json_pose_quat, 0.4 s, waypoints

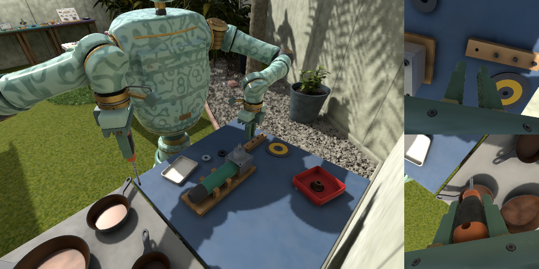R 399 -308 271, -1 -2 -100, 88 -47 1, 30. L 385 152 86, 1 0 -100, -11 99 0, 17. Base. Camera 830 -385 585, -67 46 -58, 60 80 -5
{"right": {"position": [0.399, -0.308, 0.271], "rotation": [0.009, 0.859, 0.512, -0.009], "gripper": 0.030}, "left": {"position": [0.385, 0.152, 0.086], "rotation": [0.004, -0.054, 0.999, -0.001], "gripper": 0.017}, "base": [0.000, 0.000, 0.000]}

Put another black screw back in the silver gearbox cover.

{"right": {"gripper": 0.000}, "left": {"position": [0.372, 0.222, 0.065], "rotation": [0.003, -0.054, 0.999, 0.000]}}
